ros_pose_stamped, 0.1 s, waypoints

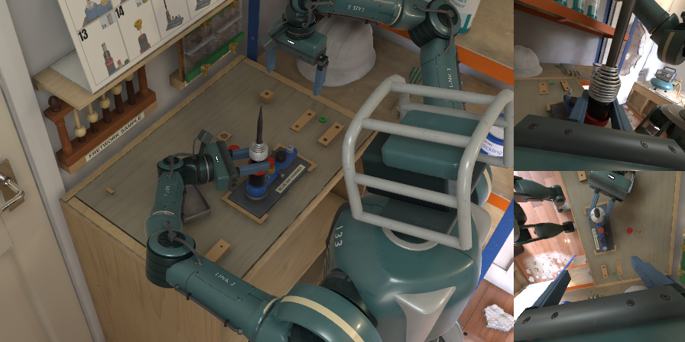R 419 -239 1226, -1 0 -100, 100 0 -1, 110. L 431 -151 1031, -57 -82 -8, -82 57 0, 35. Base. Camera -99 639 2101, 37 -54 -76, -80 -60 4
right_pose: {position: {x: 0.4194, y: -0.2390, z: 1.2258}, orientation: {x: -0.707, y: -0.708, z: 0.003, w: 0.002}}
right_gripper: {position: 0.1100}
left_pose: {position: {x: 0.4314, y: -0.1509, z: 1.0314}, orientation: {x: 0.343, y: -0.651, z: 0.313, w: 0.600}}
left_gripper: {position: 0.0348}
base: {forward: 0.0000, left: 0.0000, turn_left: 0.000}

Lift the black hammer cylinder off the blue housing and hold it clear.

right_pose: {position: {x: 0.4197, y: -0.2392, z: 1.2261}, orientation: {x: -0.706, y: -0.708, z: 0.003, w: 0.002}}
left_pose: {position: {x: 0.4350, y: -0.1529, z: 1.0324}, orientation: {x: 0.508, y: -0.532, z: 0.467, w: 0.491}}
left_gripper: {position: 0.0257}
base: {forward: 0.0001, left: 0.0001, turn_left: 0.000}
